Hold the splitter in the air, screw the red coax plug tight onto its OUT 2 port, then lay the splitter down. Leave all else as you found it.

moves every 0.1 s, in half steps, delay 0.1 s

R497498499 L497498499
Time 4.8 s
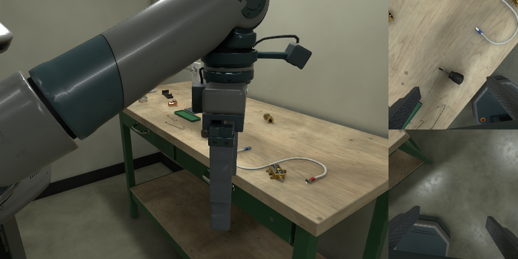C521 R511564343500600500481500402128e441533311 L519561501500600500481500402128e459531548

R497496499 L497494499
R497486499e505490504 L497486499e504488495
R497472499e504476503 L497472499e504474495
R497456499e504460503 L496456497e504458495
R497444499e503450505 L496444497e504448495
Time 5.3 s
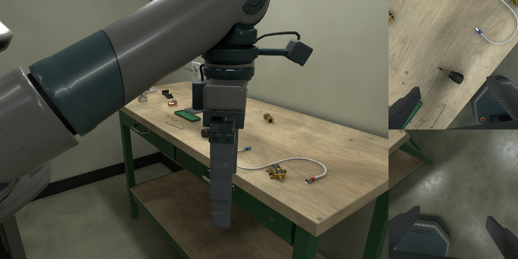C521 R511562343500600500481500402128e441531312 L520559501500600500481500402128e459529548

R497432499e505440509 L497432499e504440491
R497432499e505440509 L497430499e504440491
R497436499e504442507 L497434499e505442493
R497438499e503444505 L497438499e505444493
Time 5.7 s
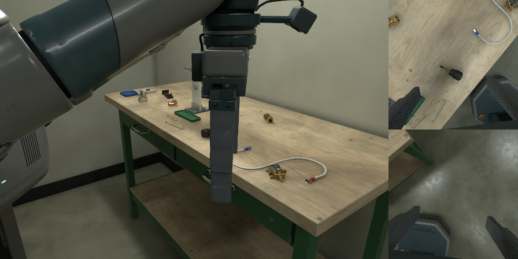C521 R511552343500600500481500402128e441522312 L519549501500600500481500402128e459520547

R497444499e504446503 L497442499e504446495
R497440499e503444505 L497440499e504444495
R497442499e504446503 L497442499e504444495
R497440499e503444505 L497440499e503442494
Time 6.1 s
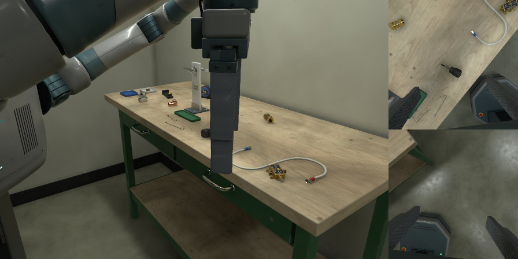C521 R511542343500600500481500402128e441512312 L519539501500600500481500402128e459510547

R497444499e504448503 L497444499e504446495
R497442499e505446504 L496442497e504444495
R497442499e504444503 L496440497e504444495
R497440499e504444503 L497438499e504442495
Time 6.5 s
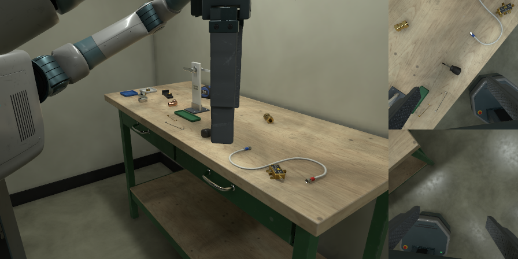C521 R511533343500600500481500402128e441503312 L519530501500600500481500402128e459501547

R495444498e504444503 L497442499e504444495
R495450498e503450501 L497450499e504448498
R497462499e504460498 L497462499e504458498
hold
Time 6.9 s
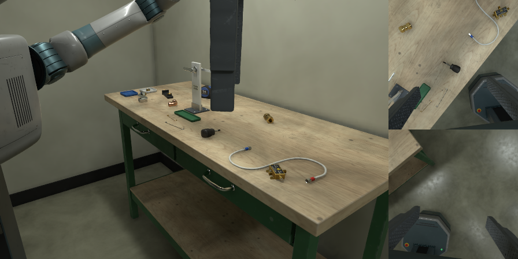C521 R511524343500600500481500402128e440493312 L519521501500600500481500402128e459492547

R497490499
hold
hold
L496494497
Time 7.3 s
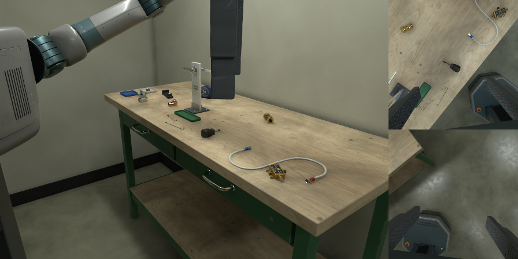C521 R511521343500600500481500402128e440490311 L520518501500600500481500402128e459488548

hold
hold
R499510510508502493460e495508487 L506510485500490500460e505492488
R502526524517504486460e486522467 L515524469500476500460e507484480
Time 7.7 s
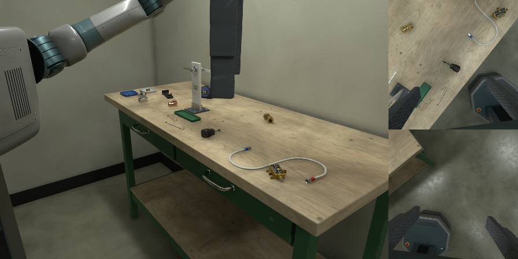C521 R511521343500600500481500402128e440490311 L519518501500600500481500402128e459488548

R505550543531508478460 L526546447502458499460e511476466
R508568560543512470460 L534560429502444499472e522480454
R512582576556514465467 L543578412501432497500
R513586586563514461500 L550588404501424497500
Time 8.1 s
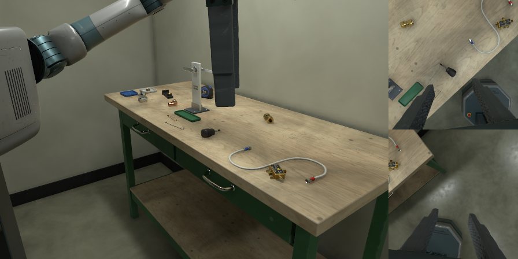C521 R512528349510599513478515404048e437497303 L523524494500600500500500400060e461485544

R513586591566514462500 L554596400501420497500
R511580592566514462500 L556598399499418498500
R511576590565512464500 L555600397498418496500e557528412
R510570586564510467500 L553600398498418496500e555534408
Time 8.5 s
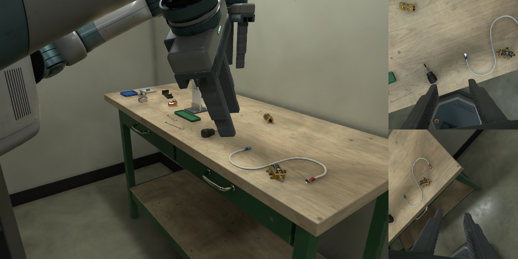C521 R515543363533584543478551417041e428517288 L532540478500600501543501410060e469487532

R511568583561508469500 L552602399500418496500e555544404
R512564580559508470500 L553602400500420496500
R513562582557508471500e467626493 L554606402500420496500
R515560581557506471500e474626507 L554606402498422496500
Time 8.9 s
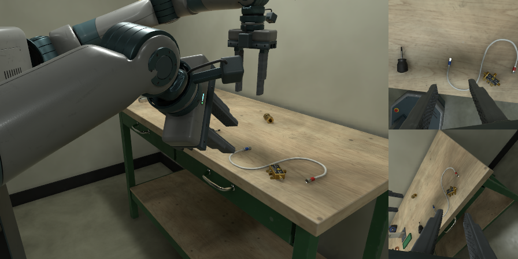C521 R517555377548558565485579441041e421538281 L542557461500600502580501439060e478493517

R515558581555504472500 L553608405498424496500
R518556579553504476500 L550608409500426496500
R519550576546504479500 L542602422500436496500
R521540568536504483500 L534590438500448496500
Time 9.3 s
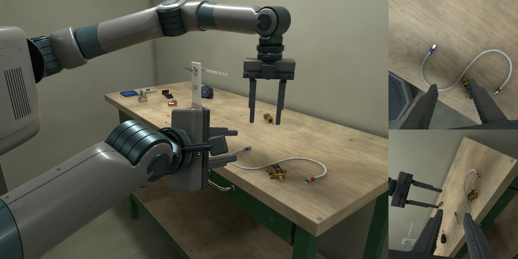C521 R520565390557528578497595468041e417558284 L551575445500600502598500479060e485503499

R520526557525502487500 L524572460498464496500
R519516547516502491500 L514554476498478496500
R512506530 L505532488
hold
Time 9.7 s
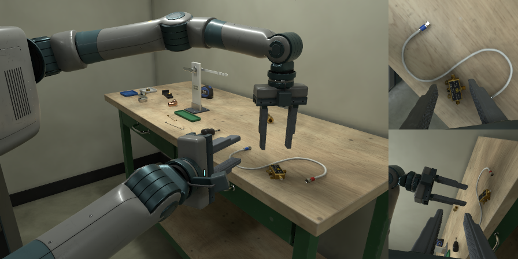C521 R523571400559509580504599485041e419574292 L556588437501600502600499504060e488512487

R499500507
hold
hold
hold
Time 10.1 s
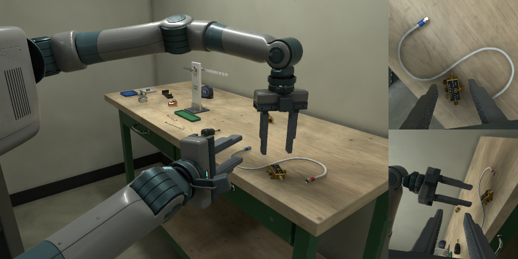C521 R524571402560508580505599487041e420575293 L556590436502600502600498506060e488513487

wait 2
R496494505 L496496505
hold
L496496505
hold
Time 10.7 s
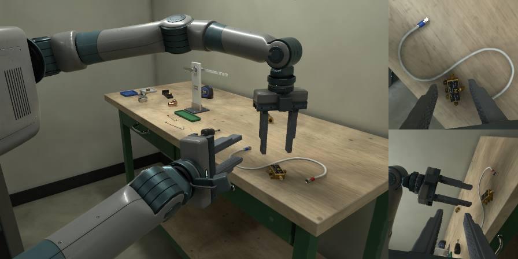C521 R524571402559508580505599487041e420575293 L556590436502600502600498506060e488513487

R496496502
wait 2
L497506499500500500488
L497518499498498501500e503514485
L496536497496498502500e505524484
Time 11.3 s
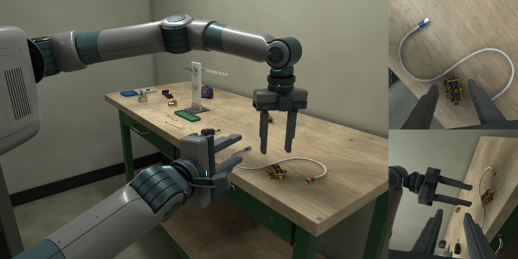C521 R524571402560508580505599487041e420575293 L556590436502600502600498506048e488513488

L496548497
L496550497496500502500
L497544499
L498532501
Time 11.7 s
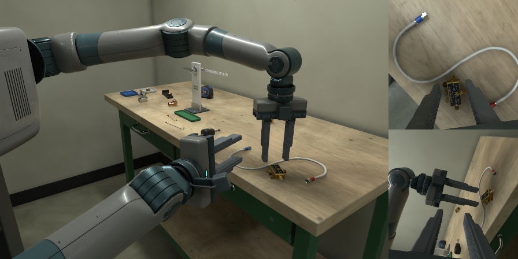C521 R524571402560508580505599487041e420575293 L556597435501600500600499507048e488517487

L498522501
hold
L498504501500500500460
L498500501500500500460
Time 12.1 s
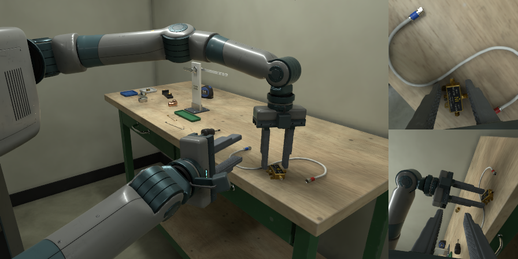C521 R524571402559508580505599487041e420575293 L556602435500600500600500506048e488520486

L496498502500500500467
L496498502
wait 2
L496478500
L493454499500504500500
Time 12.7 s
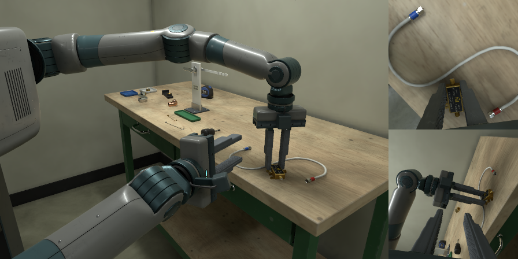C521 R524571402560508580505599487041e420575293 L556602435500600500600500506027e488520486

L486418496497516499500
L474394489494534497500e493442524
L453380476489564492500e489432547
L432380460485586490500e484432559
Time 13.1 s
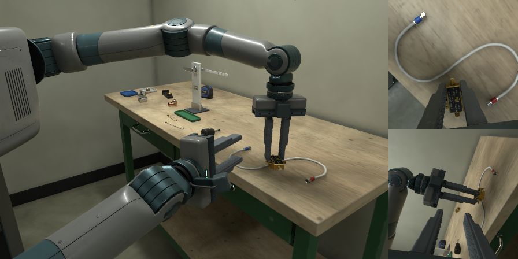C521 R524571402559508580505599487041e420575293 L555592435501600499600499499027e488514489

L421402447485590490500e485450552
L423430442486580492500e489466534
L435460444490556494500e495484512
L452478453494532497500
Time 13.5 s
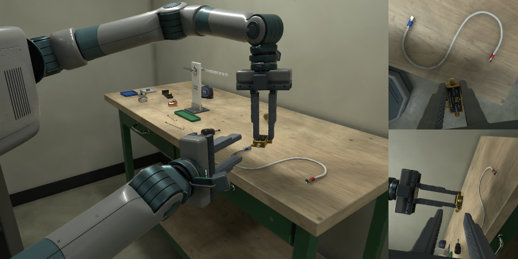C521 R524571402559508580505599487041e420575293 L544575427505599490588491454027e485503499

L470490471497514499500
L483494486
hold
hold
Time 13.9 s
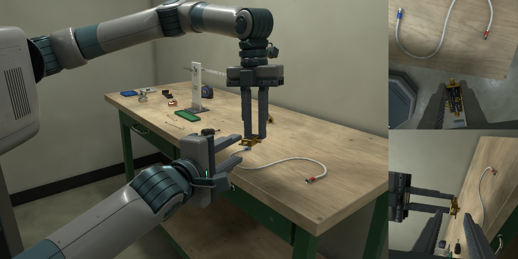C521 R524571402559508580505599487041e420575293 L538573421505599487581488442027e485502499

hold
R504498511
R512500523
R525500541
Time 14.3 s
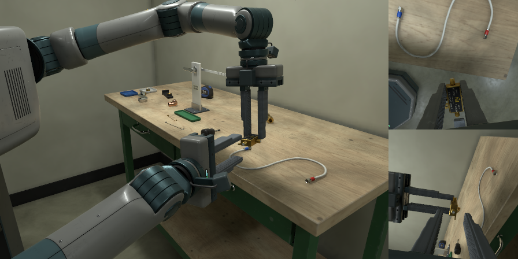C521 R525571403559508580505599487041e420575293 L538573421505599487581488442027e485502499

R533502552
R535502556
R531502549
R522502536
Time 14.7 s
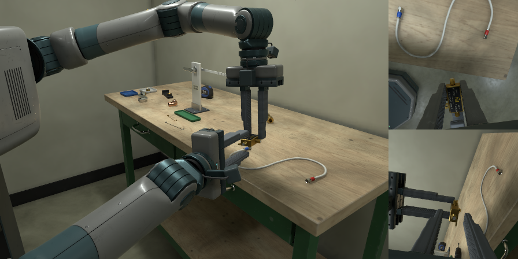C521 R530572411559508580505599487041e426575299 L538573421505599487581488442027e485502499

R515500524500500500500
R508498514
R502498508500500500460
hold
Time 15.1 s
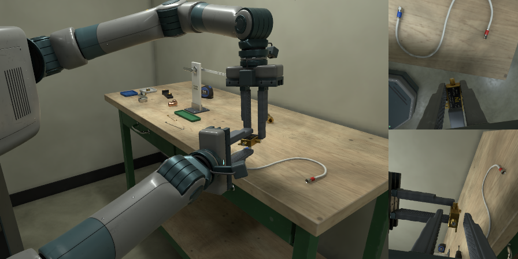C521 R533572415559508580505599487041e430576304 L538573421505599487581488442027e485502499

hold
hold
R496496502
hold
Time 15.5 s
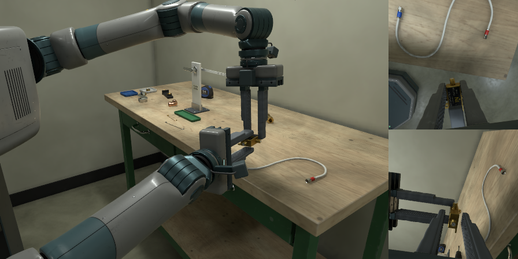C521 R533572415559508580505599487018e430576304 L538573421505599487581488442027e485502499

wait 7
R496496500
hold
hold
R496496502500500500500 L498498501500500500519
hold
R495496503
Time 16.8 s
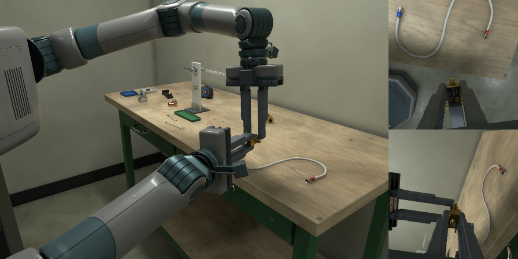C521 R533572415559508580505599487016e430575304 L538573421504599486581488442039e485502499

hold
L502490508501502497500
L511476519
L532462530507508492500
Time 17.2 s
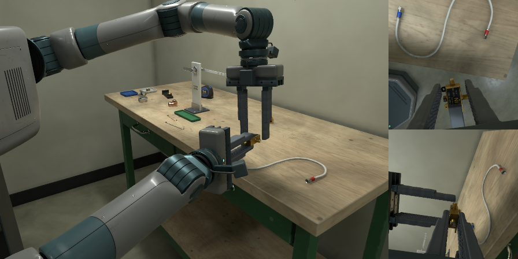C521 R533572415559508580505599487016e430575304 L538573421505599487580488442046e485502499

L563454536515516485500
L591474521528528476500
L612516491541540466500e507510375
L613562465548544462500e509536347
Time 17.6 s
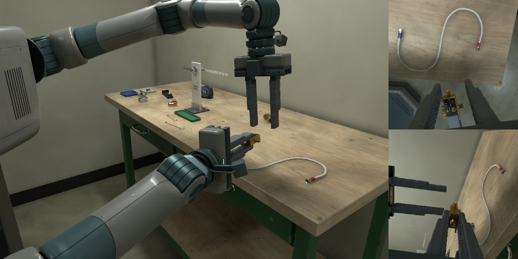C521 R533572415559508580505599487016e430575304 L547567426511599493575487435046e484499496

L607594453549544464500e507564339
L591606457541536471490e503580355
L570604471531526478500e499588382
L550588484522516486500
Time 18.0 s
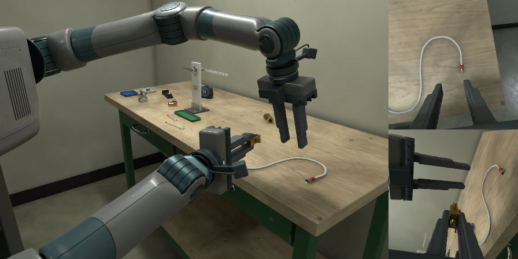C521 R533572414559508580504599487016e430575304 L565579420529595513555495417036e486507472

L534568495511510492500
L521546500
L509526504
hold
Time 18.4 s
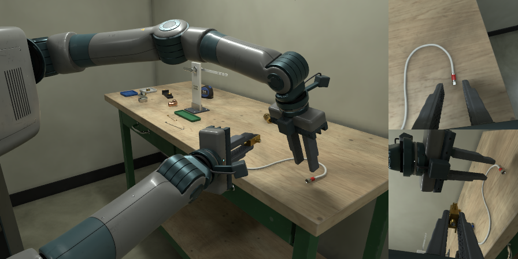C521 R533572414559508580505599487016e430575304 L572592418535592520549500413036e485518461

L497502504501500497500
hold
hold
L500506504500500500490
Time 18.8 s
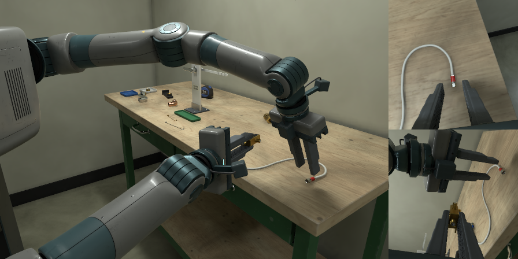C521 R533572414559508580505599487016e430575304 L573594418536591520548500412036e485519461

L503516505
L509530509
L512538509
L513538511
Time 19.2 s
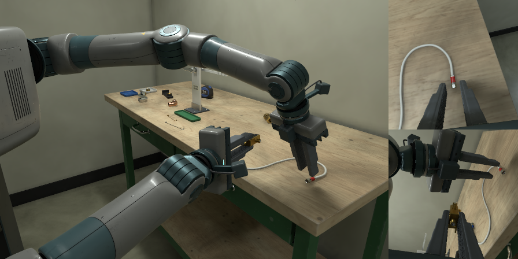C521 R533572415559508580505599487016e430575304 L573596418536591520548500412026e485521460

L510534510
L507524508
L503516505
hold
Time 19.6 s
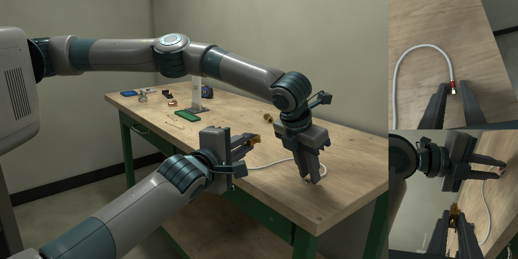C521 R533572415559508580504599487016e430575304 L576602420535591520548500412026e485526458

L497500504499500498474
hold
hold
hold
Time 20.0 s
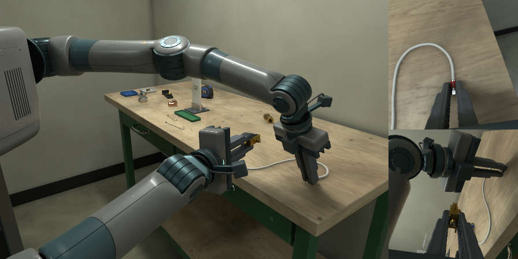C521 R533572414559508580505599487016e430575304 L576603420536591520548500412012e485527458

hold
hold
L495478503
L490452508498498501500
L480418518496492500500e505444534
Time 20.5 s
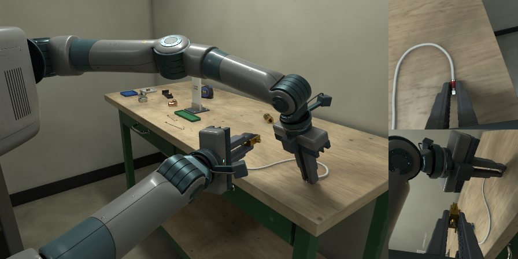C521 R533572414559508580504599487016e430575304 L576602420536591520548500412012e485527459

L463398532494484501500e506420556
L440390549490472499500e504398587
L417396561488462500500
L391412564484452500500
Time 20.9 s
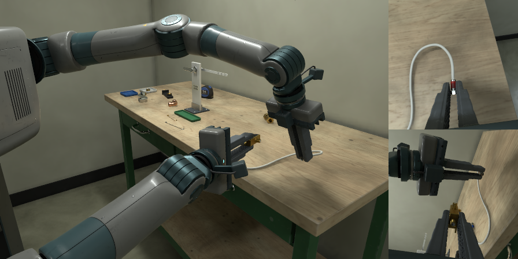C521 R533572415559508580505599487016e430575304 L570587425535591520557496418012e486514469

L378428556484450500500
L380450531487456501500
L393466504492466502500e487456535
L421482484495478503500
